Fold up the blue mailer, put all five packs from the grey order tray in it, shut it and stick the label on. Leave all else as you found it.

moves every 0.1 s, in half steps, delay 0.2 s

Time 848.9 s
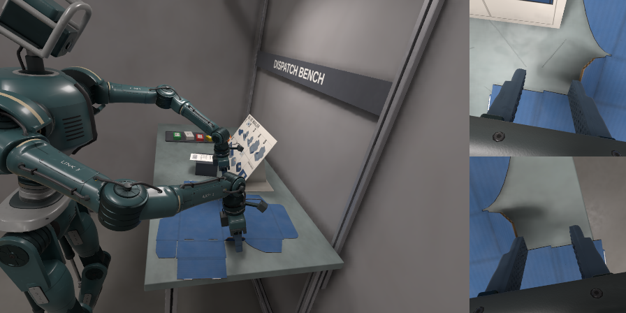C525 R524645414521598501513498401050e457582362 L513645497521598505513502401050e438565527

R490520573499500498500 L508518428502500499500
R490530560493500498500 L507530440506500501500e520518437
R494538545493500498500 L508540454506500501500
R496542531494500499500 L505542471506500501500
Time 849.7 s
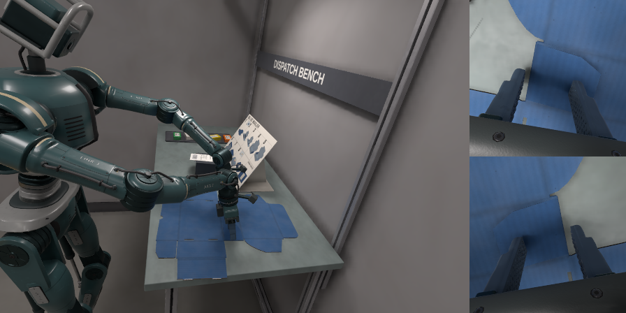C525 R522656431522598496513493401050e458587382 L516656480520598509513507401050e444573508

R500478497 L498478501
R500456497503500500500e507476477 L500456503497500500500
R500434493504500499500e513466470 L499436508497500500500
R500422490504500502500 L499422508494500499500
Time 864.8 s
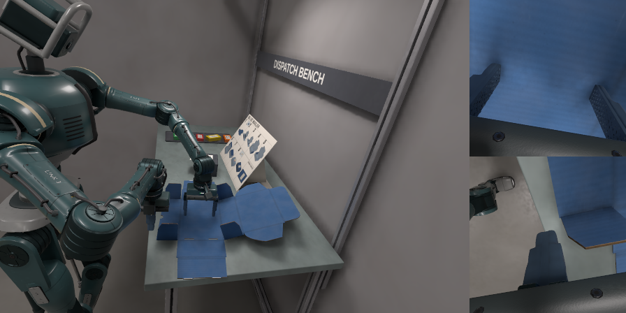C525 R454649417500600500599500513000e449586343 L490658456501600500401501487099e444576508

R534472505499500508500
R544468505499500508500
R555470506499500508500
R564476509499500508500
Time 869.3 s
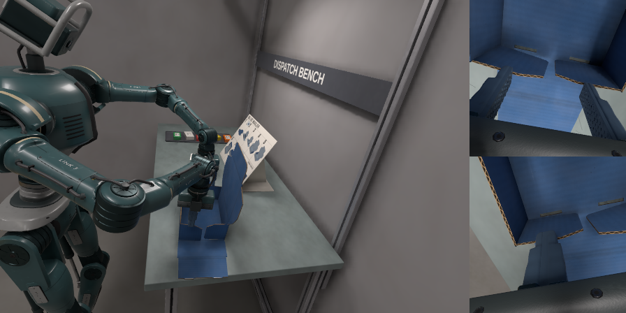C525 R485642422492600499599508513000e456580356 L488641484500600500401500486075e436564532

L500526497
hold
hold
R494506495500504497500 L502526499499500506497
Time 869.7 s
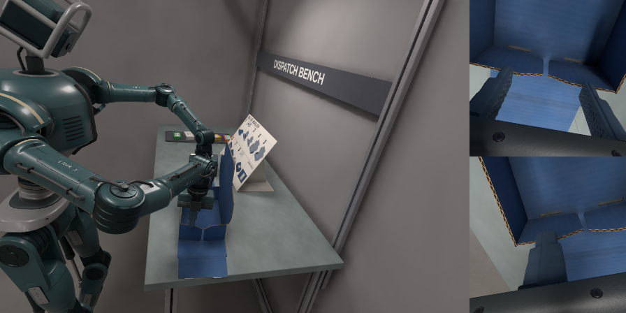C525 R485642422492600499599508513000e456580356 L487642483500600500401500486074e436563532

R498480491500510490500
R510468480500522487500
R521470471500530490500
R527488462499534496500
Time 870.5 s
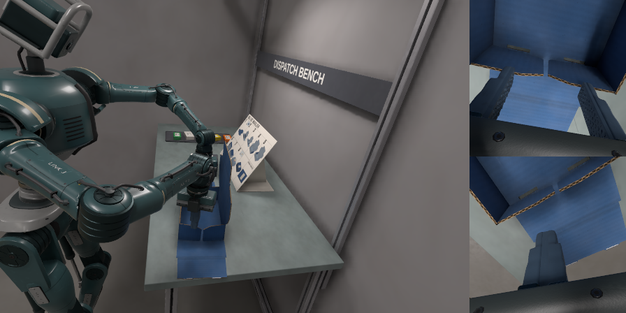C525 R491637409500600500597500474000e453578346 L487642483501600500401501486072e435563533

R524512462500536500500
R522514463500536500500e492496483
R521516464500536500500
R520516467500536500500
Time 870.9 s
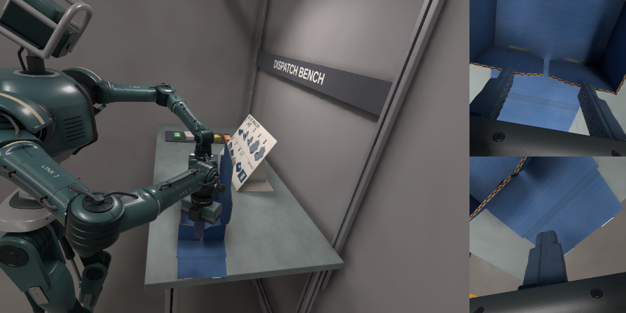C525 R495639401500600500586500449000e451578342 L487642483502600500401502486072e435563533

R519518468500538500500
R517520469500536500500
R515522471500536500500
R517524472499536498500
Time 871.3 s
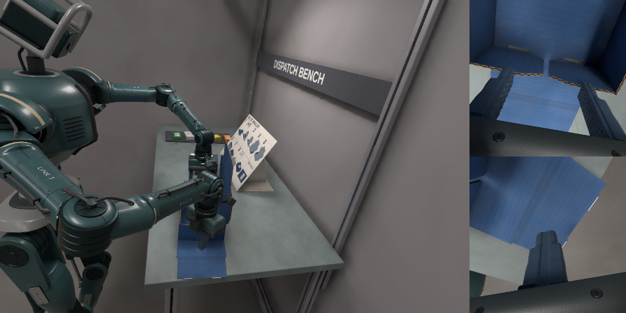C525 R498642395500600500571500429000e449579339 L487642483502600500401502486072e435563533

R517524472499538498500
R515524474500536500500
R513526475500536500500
R515526476500536500500
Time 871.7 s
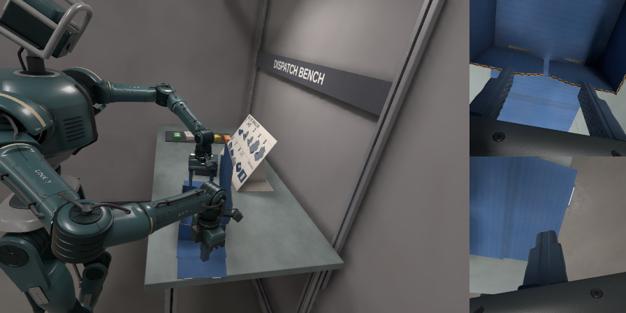C525 R501647388500600500546500411000e447581338 L487642483502600500401502486072e435563533

R515526476500536500500
R513528475500536500500
R513524478500534500500
R509514486500520500500
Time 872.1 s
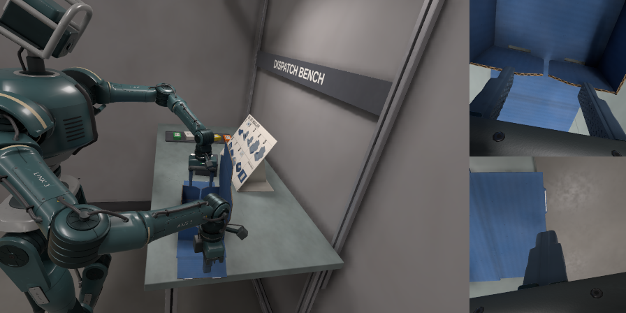C525 R504652382500600501520500402000e446584337 L487642483502600500401502486072e435563533

R505506496
hold
R503502500498500501500
hold
hold
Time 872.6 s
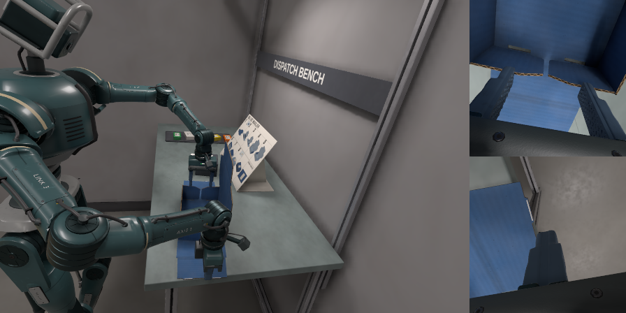C525 R505653381500600501514501401000e446585337 L487642483502600500401502486072e435563533

hold
hold
R501502502
hold
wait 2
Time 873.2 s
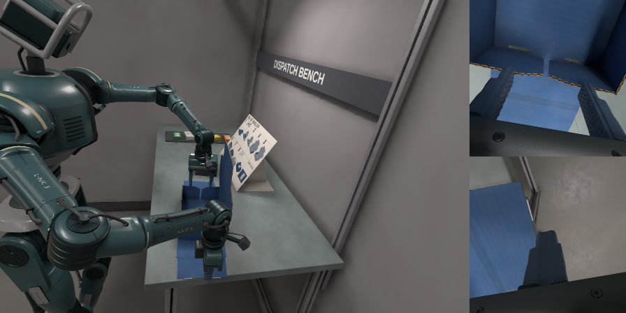C525 R504653381500600500514500401000e446584337 L487642483502600500401502486072e435563533

R500516500
R499530498500502500500e498504501
R500530500
R502522503
R502514509
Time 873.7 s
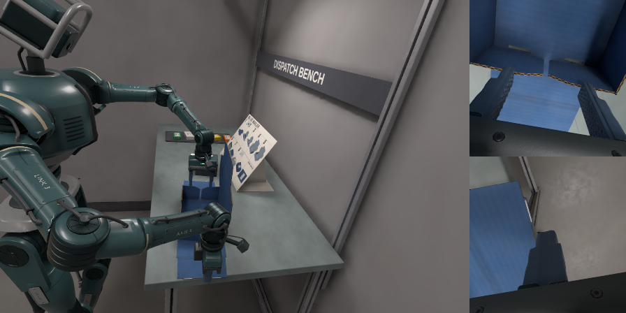C525 R504658381500600500513500401000e446585338 L487642483502600500401502486072e435563533

R501506512
R501502514
R500500513
R500494513
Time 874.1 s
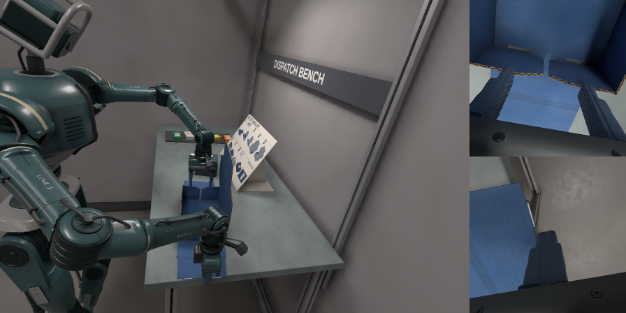C525 R504659383500600500513500401000e446586339 L487642483502600500401502486072e435563533

R500488513504498499500
R499482516517498502500
R499478518532500506500
R499478521539500508500
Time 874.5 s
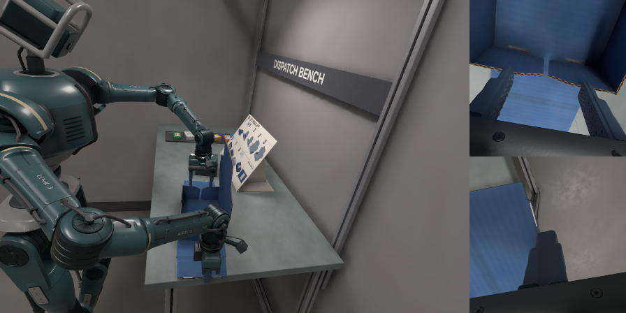C525 R504657383500600503513503401000e446586338 L487642483502600500401501487072e435563533

R497476525540498507500
R496476531540498507500
R495480536540498507500
R493486540540498507500
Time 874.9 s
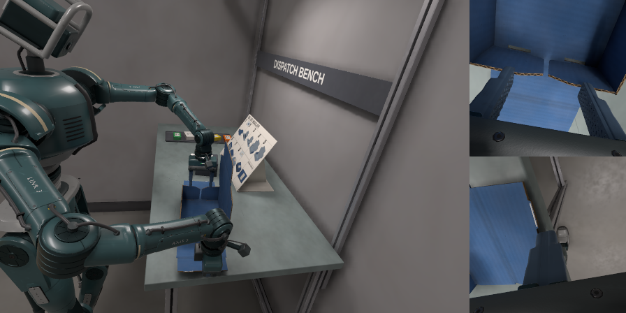C525 R504651385497596526512527404000e442586333 L487642483502600500401502487072e435563533

R492492546540498507500
R492500552535498506500
R496504551528498504500
R500504543520500503500 L501526502
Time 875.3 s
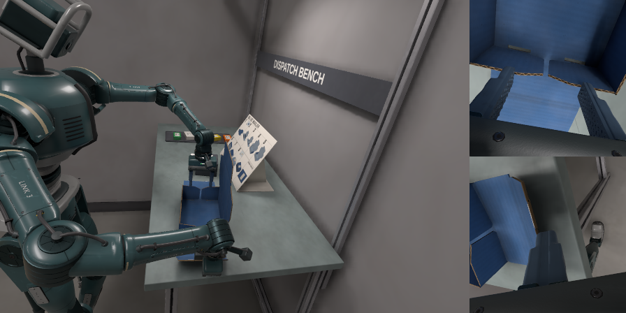C525 R502648393493584554511555417000e440590332 L487642483502600500401502487072e435563533

R504510542512500503500e510510520
R509524538
R517532522503500500500
R516538508
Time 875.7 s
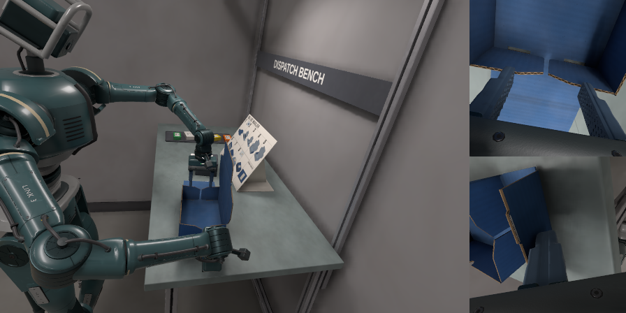C525 R503649400491578562511562423000e441592336 L487642483502600499401502486071e435563533

R514536502
R508524501
hold
R502506506
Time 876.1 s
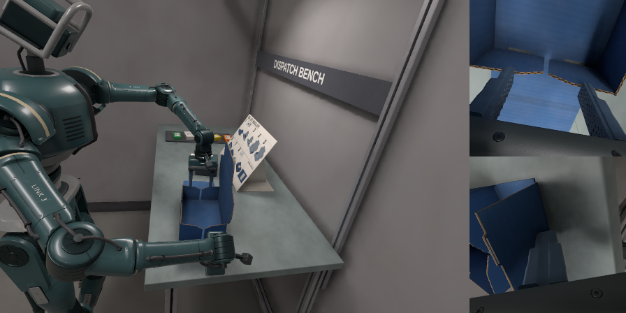C525 R506655400492577563510563423000e442595340 L487642483502600499401502486072e435563533

hold
R503502508500500500540
R506484508502500499540
R508466511505504494540
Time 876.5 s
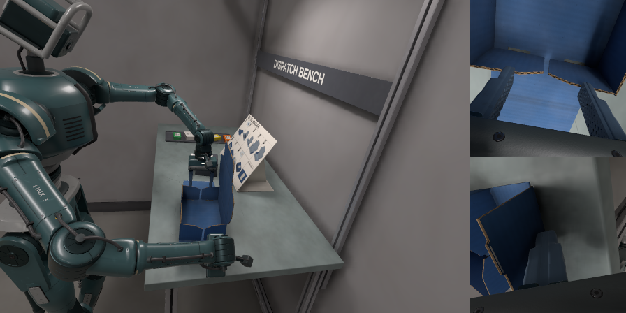C525 R506655400492578562510563423003e442595340 L487642483502600499401502486072e435563533

R507458520506510485540
R502460529507518480540
R499464541510522477538
R498472550509522476500
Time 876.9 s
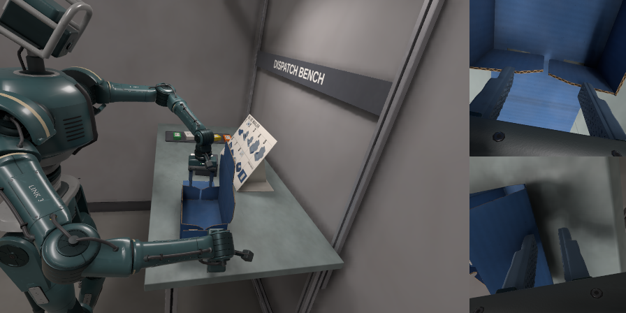C525 R507647403504576565511565425039e439594334 L487642483502600499401502486072e435563533

R497484552506520475500e483494478
R497492552503520478500
R496496554501520479500
R497500552503518480500
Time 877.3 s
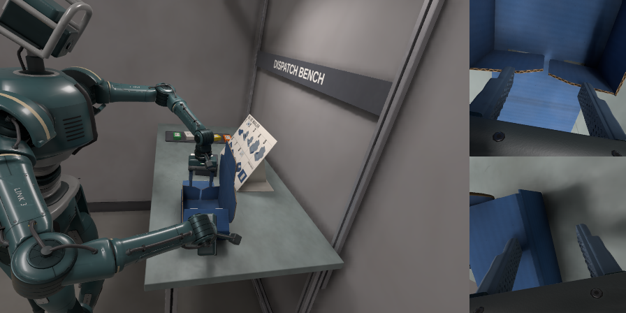C525 R506642414528569567511567426068e435593329 L487642483502600499401502486072e435563533

R503502543503512488500
R507502532501504494500
R509504518499502498500
hold
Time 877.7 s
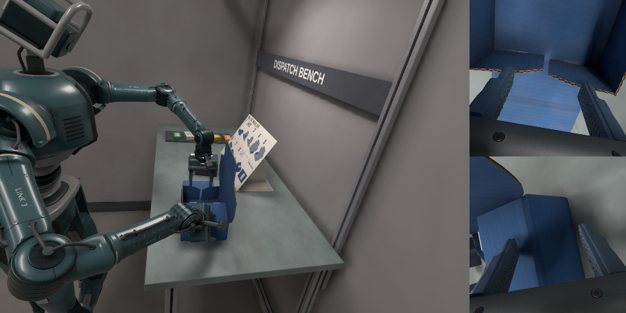C525 R505641423541564565511567427068e435595331 L487642483502600499401502486071e435563533

hold
R504506499
R506506501498500501462
R509508508498496501500
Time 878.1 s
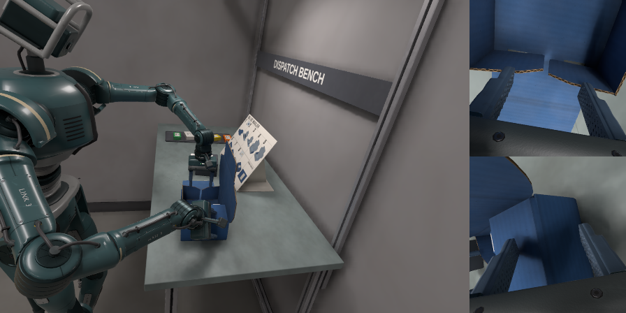C525 R506641424541564565511567427068e435595331 L487642483502600499401502486071e435563533

R514510515497494500500
R512510513
R506510508
R504508505
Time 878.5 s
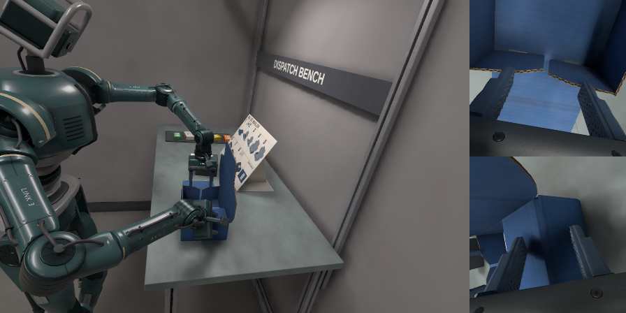C525 R507641426540563566513568427041e437596334 L487642483502600499401502486071e435563533

R502508509493500500500
R500512510482500499500
R501514512472498496500
R501520512466498495500
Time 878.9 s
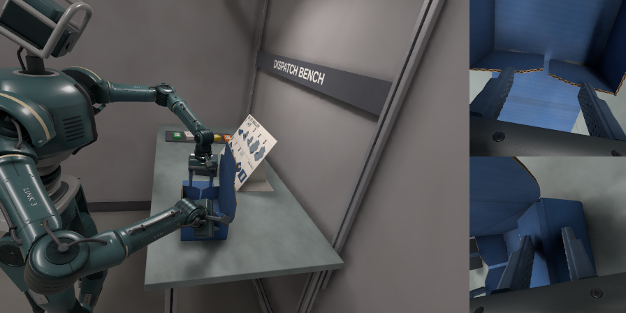C525 R507641426541567562513563423032e438595335 L487642483502600499401502486072e435563533

R501524512464500495500
R502530509462500493500
R502532509462500493500e529496541
R502536509462500496500 L502522503
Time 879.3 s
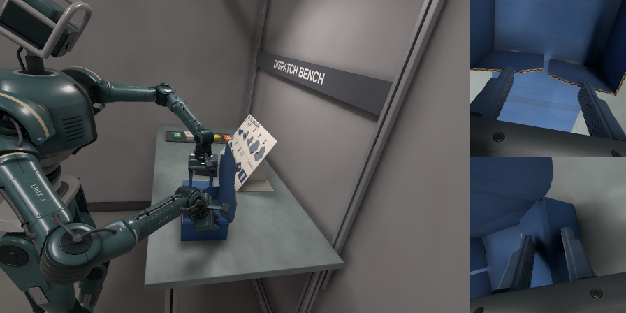C525 R507643427545579543516540410031e443594341 L487642483502600499401502486072e435563533

R502534506462500496500 L502520503
R501534504464498495500 L502514503
R500532503466498495500 L502510503
R501530502473500498500 L502506503
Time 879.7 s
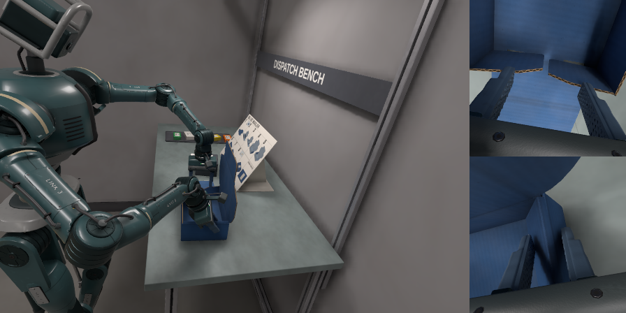C525 R507648428548585520517513402031e449594350 L487642483502600499401502486071e435563533

R503524500482500499500 L502504503
R500516500490500500500
R500508500
hold
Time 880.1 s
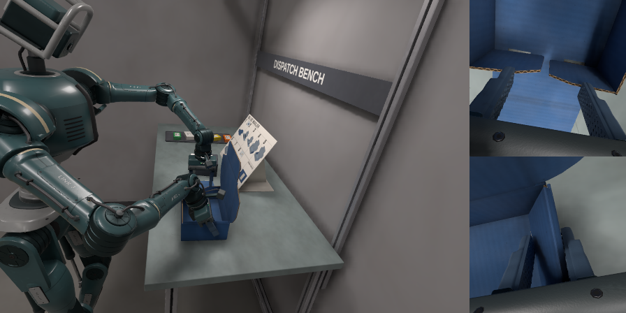C525 R507652428550586508517499402031e451594356 L487641483503600500401503486071e435563534

hold
R501506494498500501490
R502508489497500500490
R504506485494500499490
R504504485494500499490
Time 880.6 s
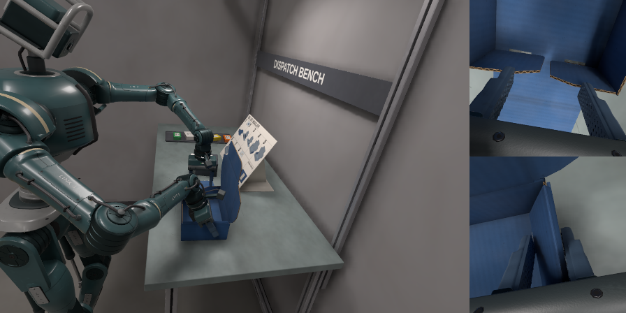C525 R507653428549587507518498402028e451594355 L487641483503600500401503486071e435563534

R505504486494502499490
R503504490496502501491
R502502493496502501492
R504502495494500499493
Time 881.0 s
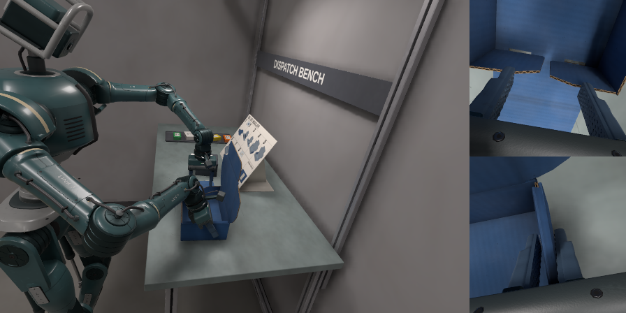C525 R507653426549587507518498402013e450594354 L487641483503600500401503486071e435563534

R502504496494500499494
R502504496493502498495
R502504496493502498495
hold
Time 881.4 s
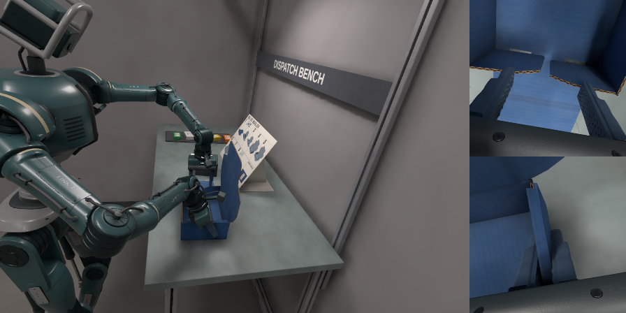C525 R507653426549587508518499402009e450594354 L487641483503600500401503486071e435563534

hold
hold
hold
R503508498494500499507
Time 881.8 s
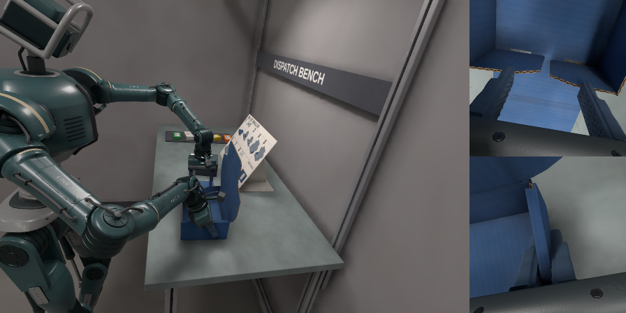C525 R507653426549587508517499402009e450594354 L487641483503600500401503486071e435563534

R503510498496500498500
R502514499
R502520499496500498507
R502530499
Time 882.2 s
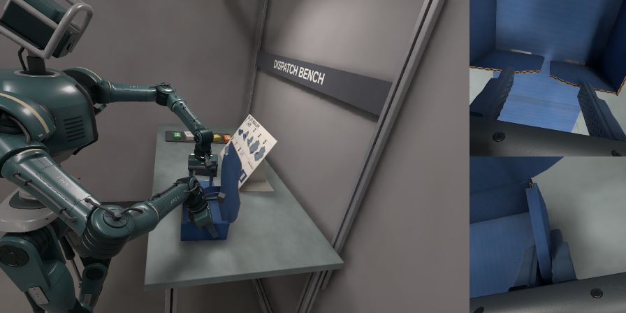C525 R507653426550586508518499402010e450595354 L487641483503600500401503486071e435563534

R500536497496502501507
R499536498
R500538497
R500538497
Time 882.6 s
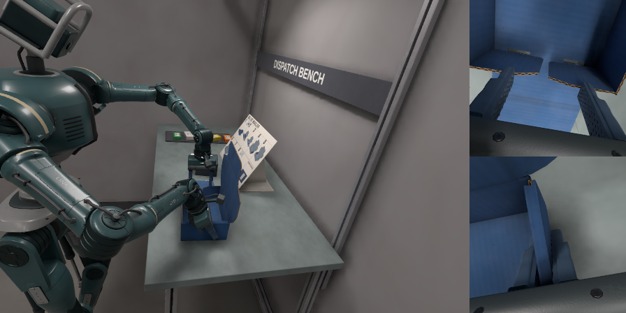C525 R508655426550586509518500402010e449596354 L486641483503600500401503486071e435563534

hold
hold
R502532499496500498490 L502492493501494504460
L498478491500486507460
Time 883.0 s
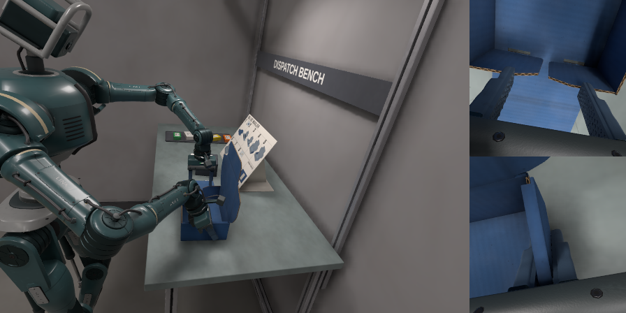C525 R508656426549587508517499401010e449596354 L486641483503600500401503486071e435563534

R502526499e500502507 L498472504499476506460
R500522497 L495478524498468501460
R503520490 L494492535500464500460
R504520482 L493502538500462500460
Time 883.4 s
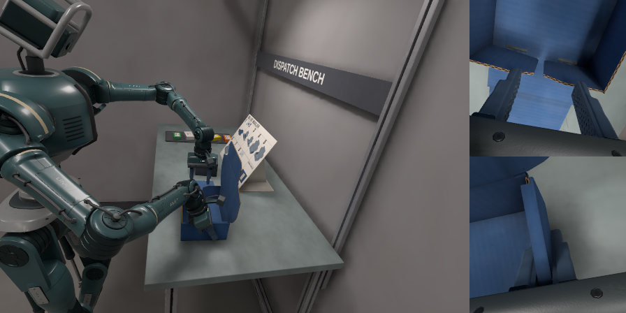C525 R507656426549587509517500401009e450595354 L485637483500600500404500473048e434560535

R507520467 L492506536500462500465
R510520450e494502485 L493506533500462500500e483494521
R510520444e490496470 L494508532501464502500
R510520447 L499510531501464502500
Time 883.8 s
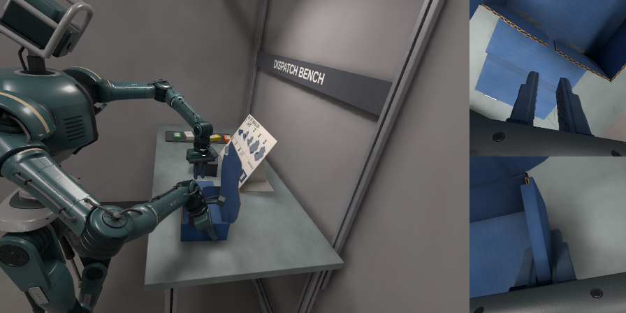C525 R508656422549587509517500401009e449595351 L483637492500600499417500444008e430560541

R507520457 L497514530501462502500
R507522467 L499514528500462500500
R505526476 L501516527500464500500
R504532482 L504518525500464500500
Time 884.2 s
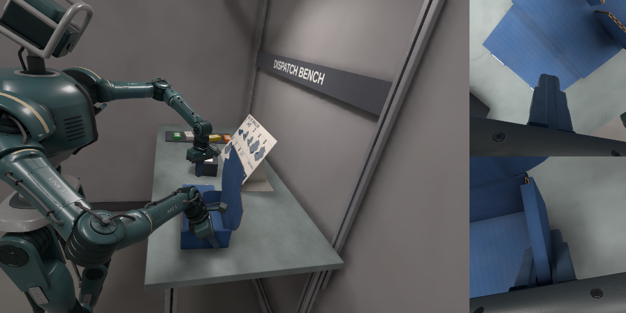C525 R509656415549587509517500401009e447593346 L482639499500600500436500423000e427561544

R504532485493500498500 L504520522500462500500e496502505
L507520522501462502500
L510522520501464502500
L510526520500464500500
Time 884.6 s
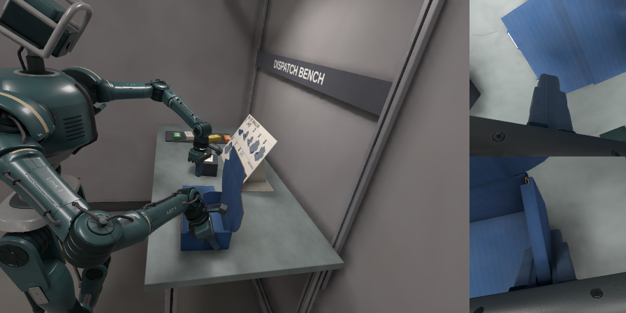C525 R510656415549587509517500401009e447593346 L482642504500600499457500410000e426562545

L510526520502462499500
L510524520502462499500
L509524518501464502500
L510526520501464502500
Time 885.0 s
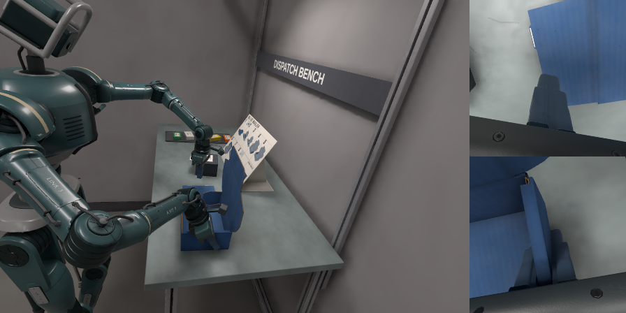C525 R510656415549587509517500402009e447593346 L484647508501600500484500401000e425565546

L512526519500464500500
L511524517500466500500e499506498
L507514512500478500500
hold
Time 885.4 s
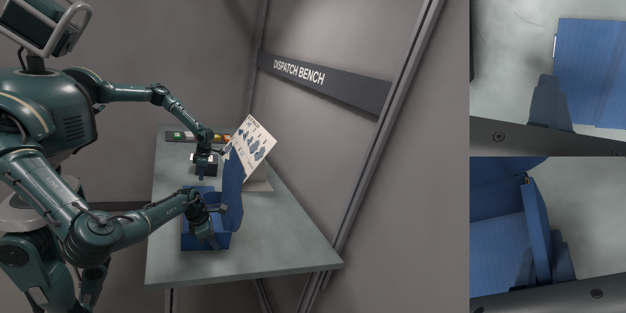C525 R510656415549587509517500402009e447593346 L485652513500600500511500401000e425567545

hold
L503502498
hold
hold
L506504498
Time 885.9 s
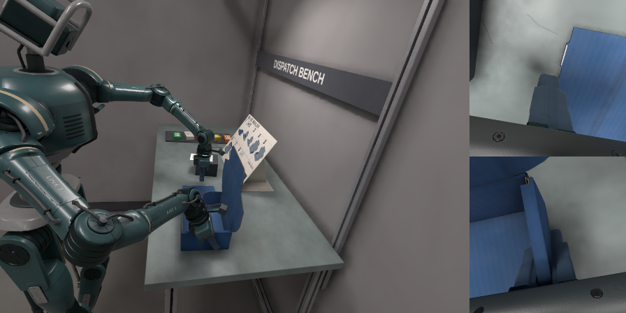C525 R510656415549587509517500402009e447593346 L485653514500600500517500401000e425567545

hold
hold
L503502498
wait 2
L501502504
L500502510
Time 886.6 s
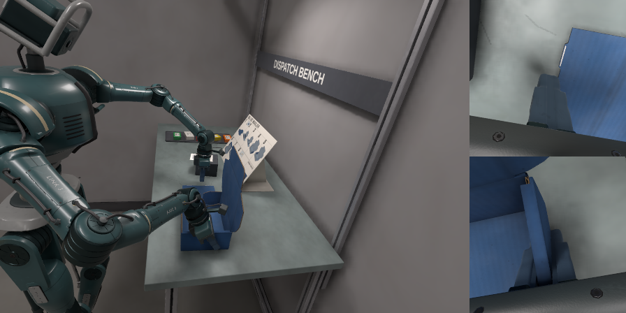C525 R510656415549587509517500402009e447592346 L486654513500600500517500401000e426567545

L500502510
hold
hold
hold
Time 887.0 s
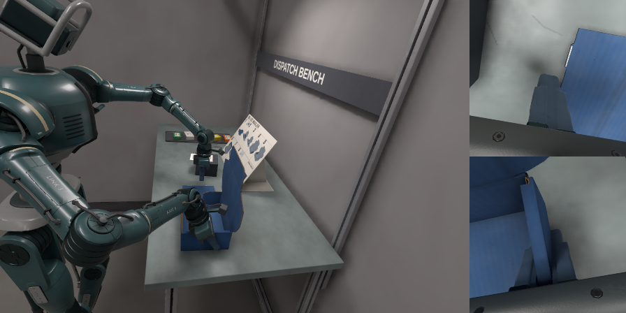C525 R510656415549587509517500402009e447592346 L485653515500600500517500401000e425567546

L505518496
L504530495
L504532495
L505524496
L504516492
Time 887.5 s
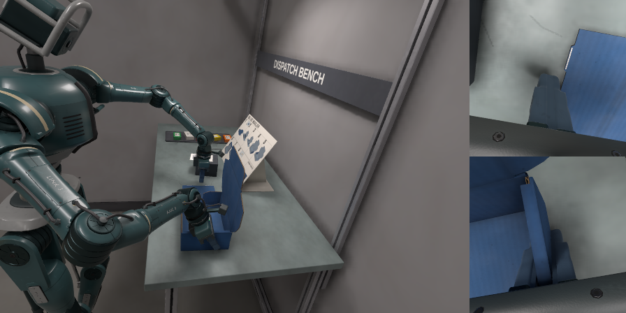C525 R510656415549587509517500402009e447592346 L485657514500600500517500401000e426570545

L505506486
L505506481
L507504480
L505498484
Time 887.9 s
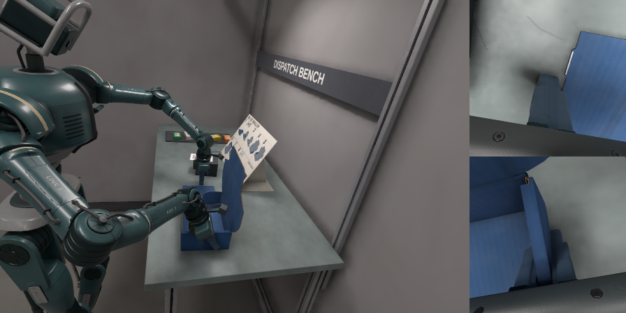C525 R510656415549587509517500402009e447592346 L485659514501600501517500402000e426571544

L503490490497502500500
L504480489483502498500
L505476486469500496500
L505476484464500495500
